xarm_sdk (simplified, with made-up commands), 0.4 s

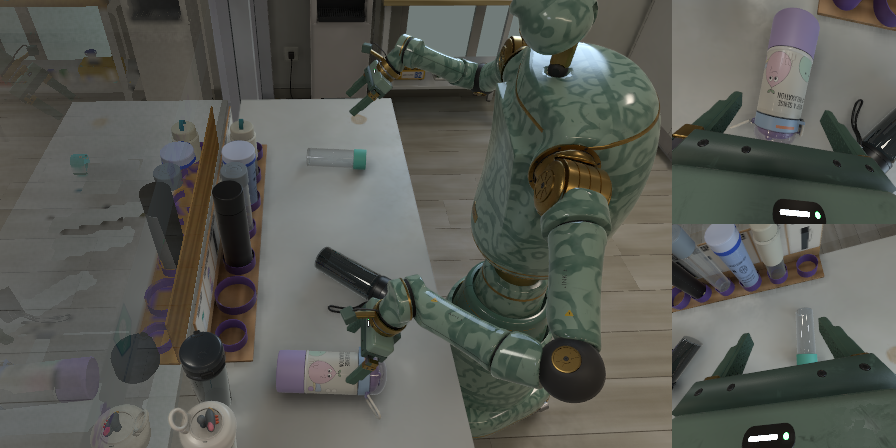R 478 -357 264, 69 13 -71, 17 -99 -1, 92. L 426 379 128, 44 2 -90, 5 -100 0, 110. Base. Camera 429 963 1074, 5 -71 -70, -100 -9 2
right.set_servo_cartesian([478.4, -357.1, 263.7, -179.2, -44.4, 9.1])
right.set_gripper_position(711)
left.set_servo_cartesian([425.6, 378.5, 128.5, -179.9, -26.1, 2.8])
left.set_gripper_position(850)
base.move(0.0, 0.0, 0.0)

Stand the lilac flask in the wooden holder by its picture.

right.set_servo_cartesian([478.7, -357.1, 263.5, -179.2, -44.4, 9.1])
left.set_servo_cartesian([448.7, 379.8, 72.3, -180.0, -25.5, 2.9])
